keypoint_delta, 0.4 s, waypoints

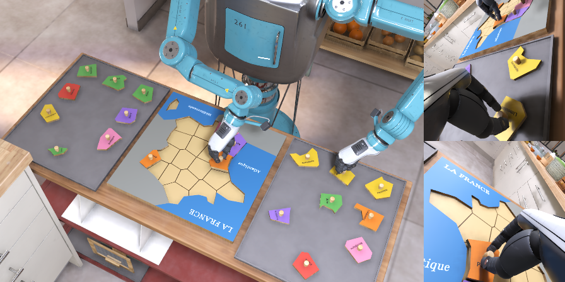R 41 1236 819, 0 100 0, -77 0 -64, 2, tips 16 34 124, 16 57 126, 7 45 63. L 417 1241 785, 0 100 0, 93 0 36, 6, tips 15 -31 125, 15 -61 126, 6 -43 74. Base. Camera 1281, 1 81 58, 100 -1 0

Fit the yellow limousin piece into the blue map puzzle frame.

R502505500496500497503500503t501509497i502491497m500500500 L500506501494501497505501502t500494499i501509499m500500500
